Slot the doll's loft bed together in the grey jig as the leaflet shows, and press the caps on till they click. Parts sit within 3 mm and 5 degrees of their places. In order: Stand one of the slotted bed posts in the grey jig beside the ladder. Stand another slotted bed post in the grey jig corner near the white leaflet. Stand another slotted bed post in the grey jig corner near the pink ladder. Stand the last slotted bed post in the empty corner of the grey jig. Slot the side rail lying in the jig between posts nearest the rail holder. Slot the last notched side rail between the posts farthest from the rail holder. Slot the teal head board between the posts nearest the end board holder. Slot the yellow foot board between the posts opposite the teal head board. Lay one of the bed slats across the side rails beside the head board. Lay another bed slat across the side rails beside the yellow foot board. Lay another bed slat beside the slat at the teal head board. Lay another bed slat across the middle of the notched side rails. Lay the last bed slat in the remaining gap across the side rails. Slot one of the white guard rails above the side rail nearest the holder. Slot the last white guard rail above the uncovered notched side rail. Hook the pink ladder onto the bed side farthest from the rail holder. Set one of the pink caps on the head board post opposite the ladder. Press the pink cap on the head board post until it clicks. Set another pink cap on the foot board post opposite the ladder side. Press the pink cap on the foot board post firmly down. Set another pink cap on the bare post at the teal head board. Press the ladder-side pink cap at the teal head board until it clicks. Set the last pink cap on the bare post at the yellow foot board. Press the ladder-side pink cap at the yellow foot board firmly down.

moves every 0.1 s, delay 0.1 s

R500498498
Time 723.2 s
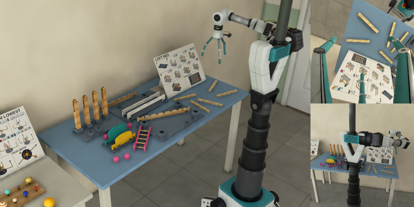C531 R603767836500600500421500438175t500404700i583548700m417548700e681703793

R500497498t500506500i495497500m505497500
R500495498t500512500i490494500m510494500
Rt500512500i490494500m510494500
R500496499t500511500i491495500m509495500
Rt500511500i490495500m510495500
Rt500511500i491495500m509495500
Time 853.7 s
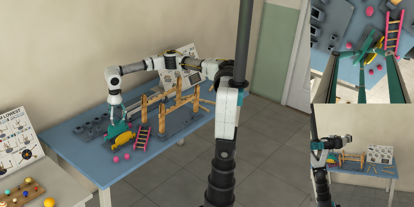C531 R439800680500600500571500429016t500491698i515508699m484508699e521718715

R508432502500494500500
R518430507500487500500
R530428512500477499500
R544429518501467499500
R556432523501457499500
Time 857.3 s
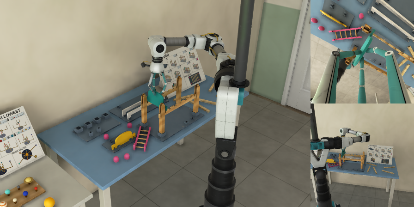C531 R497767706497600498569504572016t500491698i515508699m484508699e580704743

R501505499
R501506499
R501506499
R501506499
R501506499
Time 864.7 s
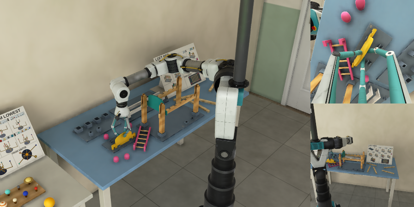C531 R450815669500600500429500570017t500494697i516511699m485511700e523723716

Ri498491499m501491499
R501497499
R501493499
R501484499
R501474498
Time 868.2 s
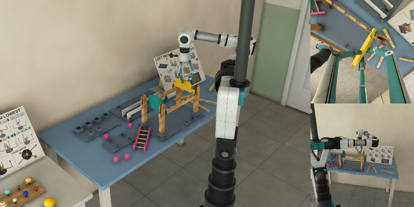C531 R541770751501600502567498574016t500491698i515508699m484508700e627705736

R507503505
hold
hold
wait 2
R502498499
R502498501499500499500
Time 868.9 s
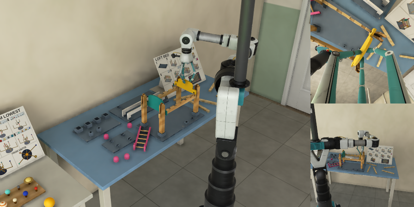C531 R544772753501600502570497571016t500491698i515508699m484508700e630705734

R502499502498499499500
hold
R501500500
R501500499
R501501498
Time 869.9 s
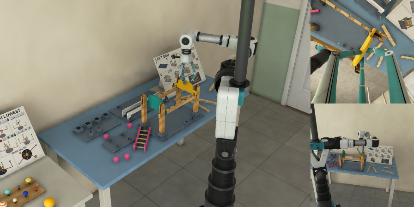C531 R544774754502600500570498572016t500491698i515508699m484507700e630705734

R500506499
R501505499
R501505498
R501506498
R500506498
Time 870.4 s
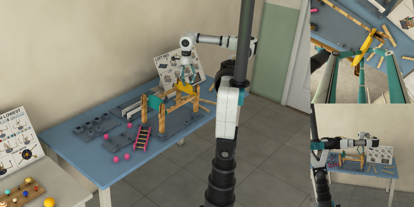C531 R544777754502600500570498572016t500491698i515508699m484508700e630705734

R501506499
R501506499
R501506499
R500504498
R500502498
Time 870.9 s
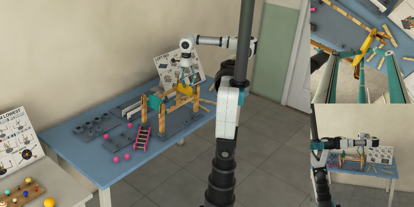C531 R544781754502600500570498572016t500491698i515508699m484507700e630705734

hold
R501499499
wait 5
Rt500502499i502501500m496502500
Rt500496499i507504501m492505501
Ri511506503m489506503
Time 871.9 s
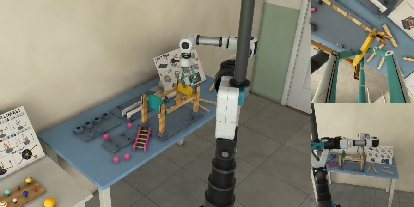C531 R544781754502600500570498572018t500491698i516509699m483509700e630705734

Rt500496498i511505502m489506502
Rt500495501i510506501m491506501
Rt500495502i507505500m493505499
Rt500498502i507505499m494505499
Rt500499501i507505499m493504499
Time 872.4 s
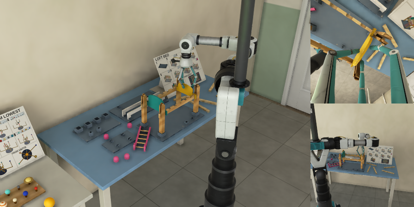C531 R544781754502600500570498572047t500483698i532518702m468518702e630705734

Rt500500501i508505499m492505499
Ri508505499m492505499
Ri508505499m492505499
Ri508505499m492505499
Ri508504499m493504499
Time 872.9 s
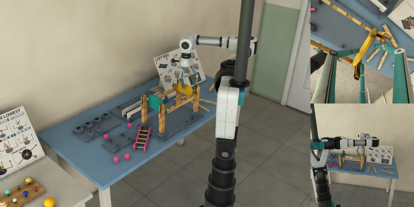C531 R544781754502600500570498572067t500483699i544526700m456526700e630705734

hold
Ri508504499m493503499
R501496498i511505499m490504499
R501492498i512504499m488503499
R501484499i513502499m487502499
R501474499i512501499m487500499
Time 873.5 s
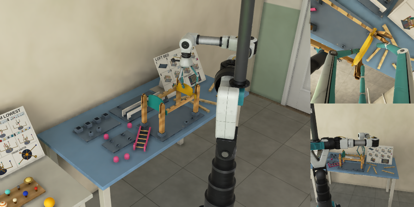C531 R544779754502600501570498572076t500483699i550530699m450530699e630705734

R501470499500503500500i510499499m489499499
R502471500500506500500i504498500m494499500
R505477501500513500500i497498501m502499501
R508484503500522500500i492499501m509500501
R511490505500533501500i493500500e508501496
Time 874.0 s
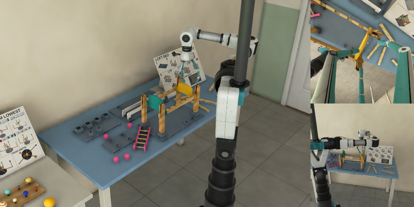C531 R545769754502600500576498565084t500483699i557528699m442529699e630704734

R514495507500542501500m505500500e510503495
R516498508500550501500i498501500e514504493
R518499510500555501500e515502492
R519499510500558501500m501500500e514500492
R519498511500559500500e515501492
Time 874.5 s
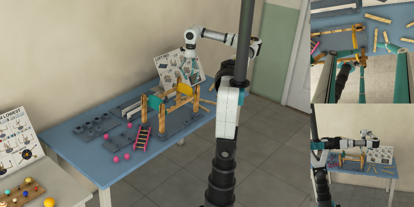C531 R551768758500600499600500506077t500483699i551529699m449529700e634705732

R519498511500559500500e514501492
R519498511499559500500e512502493
R519501510499559500500e513501492
R519506510499560500500e513502492
R519515510499560500500e512502492
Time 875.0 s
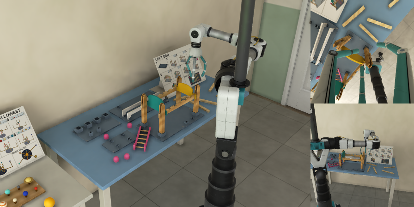C531 R558768763499600498571499429077t500483699i551529699m449529700e640705729

R519526511499560500500e512503492
R519539511499559500500e511502492
R519551511498559500500e510503493
R519560511498558500500e507505495
R518566510498556500500e504506497
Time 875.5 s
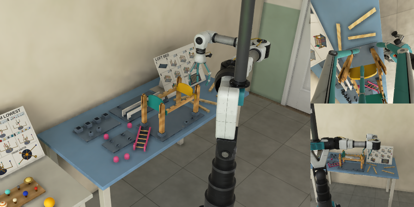C531 R566783768497600497493497400077t500483699i551529699m449529700e645706725

R517568509498551499500e499507501
R514567507499545499500e495508504
R511560506499537500500e492508506
R509553504500529500500
R507543503500520500500
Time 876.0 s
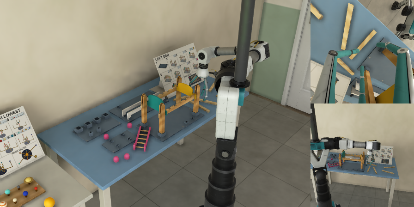C531 R572810771496600496433495426077t500483699i551529699m449529700e645709725

R504532501500513500500
R502522500e492507504
R501514499e495506503
R500507499
hold
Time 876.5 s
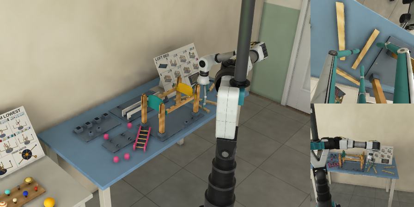C531 R573822772496600497422495437077t500483699i551529699m449529700e642710727

hold
hold
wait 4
R499498498
hold
hold
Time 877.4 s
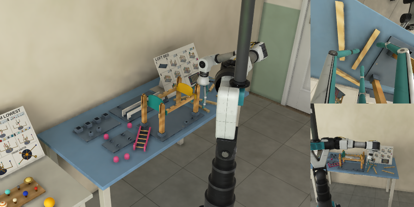C531 R573823772496600497423495437077t500483699i551529699m449529700e642711727

R500499499
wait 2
R500500499
R500502499
R500506499
R500510499
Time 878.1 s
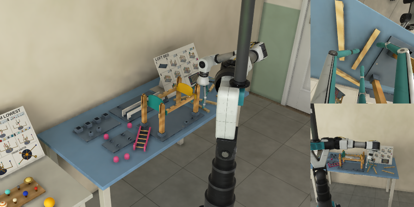C531 R573823772496600497423495437077t500483699i551529699m449529700e642711727

R500510499
R500509499
R500505499
R500503499
hold
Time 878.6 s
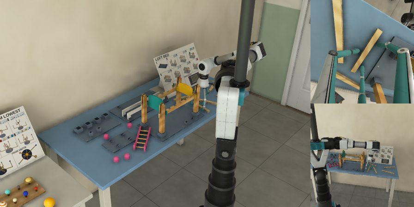C531 R573827773496600497423495437077t500483699i551529699m449529700e640711729

hold
Rt500499501
hold
Rt500498501
Rt500497501
Rt500505500i491495500m509495500
Rt500510497
Ri491495500m509495500
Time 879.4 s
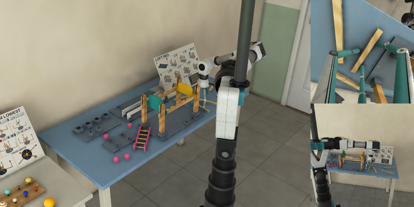C531 R573828773496600497423495437068t500485700i546527699m454526700e640711729

Ri493496500m507496500
hold
hold
Rt500501499
Rt500504499
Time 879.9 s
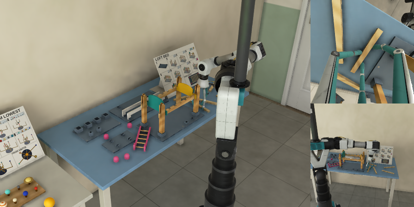C531 R573828773496600497423495437050t500492697i538522699m462522700e640711729

Rt500505498
Rt500506498i499498500m502499500
Rt500506497i498497500
Rt500506497i498496500m503497499
Rt500506498i497494500m503495499
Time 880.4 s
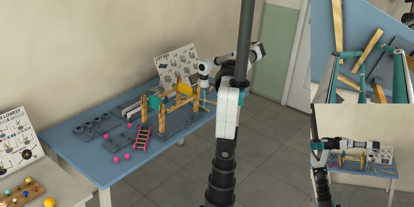C531 R573828773496600497423495437048t500496695i537523700m463523700e640711729

Ri496493500m503493499
R500498498i496492500m502491499
R500494499
R500488499
R500476499
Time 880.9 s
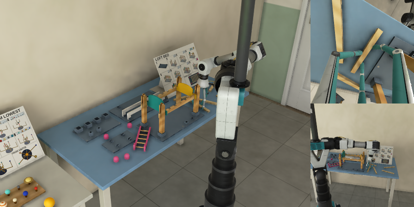C531 R573827773496600497423495437047t500495696i537521700m463521699e640711729

R500465498e511498493
R500451498e513497492
R501442498e515497491
R500434499
R501430499
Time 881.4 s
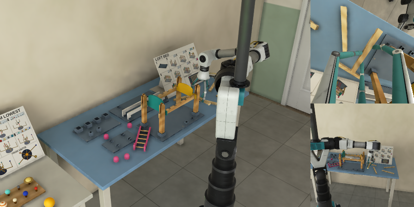C531 R573810773496600497423495437047t500495696i536521700m463520699e645709725

R501427499e507492495
R499427498e505494496
R496429495e500495500
R491433491499500500500e496494503
R481440482e491495507
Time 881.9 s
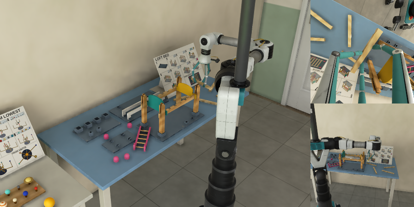C531 R572781772496600497423495437047t500495696i536521700m463520699e649706722

R471449474498499501500
R460460464498498501500
R451469457498498501500
R444479451498498502500e470500520
R440487448498498502500e467501521
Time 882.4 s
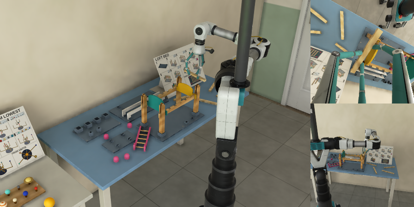C531 R558763760494600495424492436047t500494696i536521700m463520699e644704726

R439496446497497502500e462501522
R438504446497497502500e459500522
R438513446497497503500
R438522446497497503500
R441531447
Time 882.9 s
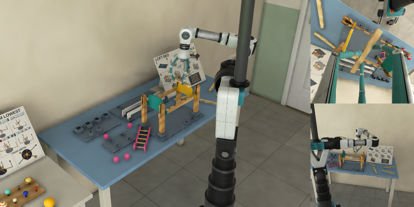C531 R532764738492599492426488433047t500494696i536521700m463520699e628704735

R445537449498498503500
R451537455498498503500
R459533461498498503500
R468525470
R476519477499499502500
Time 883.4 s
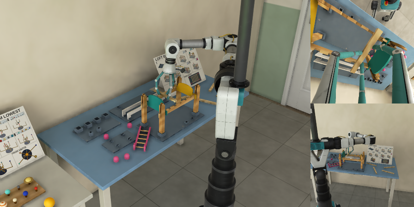C531 R511778720489599489429485431047t500494696i536521700m463520699e607705742

R484512485
R491507490
hold
hold
R500499498
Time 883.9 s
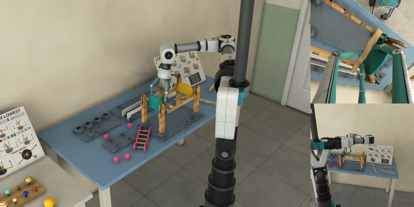C531 R505783715488599488430483431047t500494696i536521700m463520699e600706743

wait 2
R500499498500499499500
R499498497501498497500
R499499496502498497500
hold
R500500498
